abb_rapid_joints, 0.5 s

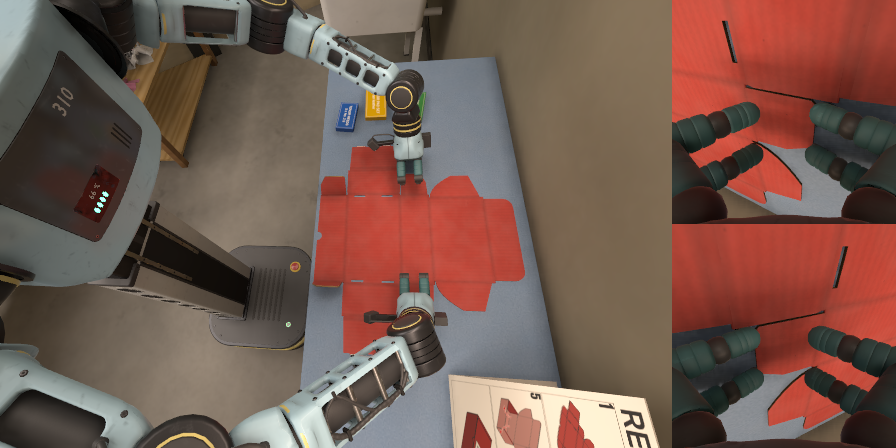R joints 75 25 -110 60 115 -42 -71, 576 -103 5, 12 42 -90, -6 91 42, 31, tips 19 -23 108, 19 24 109, -19 24 109, -19 -24 109. L joints 56 36 -74 61 91 -57 -77, 575 190 6, 13 -42 -90, 5 91 -41, 32, tips 19 24 109, 19 -24 109, -19 -24 109, -19 24 109. Torso joints 793. Base. Camera 494 -213 682, -13 38 -91, 99 6 -12
T_ROB_R: MoveAbsJ [74.8,25.5,-109.7,59.5,114.6,-42.0,-70.9], vmax, fine, tool0;
T_ROB_R: g_MoveTo 30.6;
T_ROB_R: Set_thumb [18.6,-23.1,108.1];
T_ROB_R: Set_index [18.6,23.6,109.1];
T_ROB_R: Set_middle [-18.6,23.6,109.1];
T_ROB_R: Set_ring [-18.6,-23.8,109.1];
T_ROB_L: MoveAbsJ [56.2,36.3,-74.2,61.5,91.1,-57.1,-76.5], vmax, fine, tool0;
T_ROB_L: g_MoveTo 32.0;
T_ROB_L: Set_thumb [18.6,24.5,108.9];
T_ROB_L: Set_index [18.6,-23.7,109.0];
T_ROB_L: Set_middle [-18.6,-23.8,109.0];
T_ROB_L: Set_ring [-18.6,24.3,108.8];
Set_torso [792.5];
Set_base [0.0,0.0,0.0];

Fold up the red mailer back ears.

T_ROB_R: MoveAbsJ [75.3,35.4,-110.5,70.5,114.9,-45.9,-69.4], vmax, fine, tool0;
T_ROB_R: g_MoveTo 32.8;
T_ROB_R: Set_thumb [18.6,-24.7,110.1];
T_ROB_R: Set_index [18.6,23.9,109.2];
T_ROB_R: Set_middle [-18.6,23.9,109.2];
T_ROB_R: Set_ring [-18.6,-24.4,108.8];
T_ROB_L: MoveAbsJ [56.1,37.9,-78.5,71.6,90.8,-59.3,-65.2], vmax, fine, tool0;
T_ROB_L: g_MoveTo 31.3;
T_ROB_L: Set_thumb [18.6,24.3,109.5];
T_ROB_L: Set_index [18.6,-24.0,109.2];
T_ROB_L: Set_middle [-18.6,-24.0,109.2];
T_ROB_L: Set_ring [-18.6,24.6,109.6];
Set_base [0.1,0.1,0.0];
